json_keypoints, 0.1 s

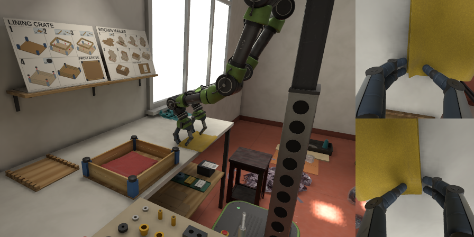R 448 -22 20, 7 0 -100, 100 3 7, 32, tips 0 -25 145, 12 24 147, -12 25 147. L 440 179 20, 7 0 -100, -100 -3 -7, 32, tips 0 25 145, 12 -24 147, -12 -24 147. Base. Camera -158 1223 553, 49 -81 -31, -85 -52 2
{"right": {"points": [438.7, -21.5, 139.5, 421.6, -22.5, 17.9, 473.8, -20.7, 21.8], "thumb": [0.0, -25.1, 145.3], "index": [11.5, 24.2, 146.6], "middle": [-11.5, 24.5, 146.8]}, "left": {"points": [431.2, 178.0, 139.5, 413.7, 177.7, 18.0, 465.6, 179.4, 21.7], "thumb": [0.0, 24.8, 145.1], "index": [11.5, -24.2, 146.7], "middle": [-11.5, -24.3, 146.6]}, "base": [0.0, 0.0, 0.000]}

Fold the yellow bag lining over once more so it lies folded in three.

{"right": {"points": [435.2, -21.5, 138.8, 424.1, -22.4, 17.6, 464.8, -21.1, 20.7], "thumb": [0.0, -20.1, 145.3], "index": [11.5, 19.7, 146.6], "middle": [-11.5, 20.1, 146.8]}, "left": {"points": [427.4, 177.9, 137.8, 415.7, 177.7, 16.6, 457.0, 179.0, 19.7], "thumb": [0.0, 20.8, 145.1], "index": [11.5, -19.8, 146.7], "middle": [-11.5, -19.8, 146.7]}}
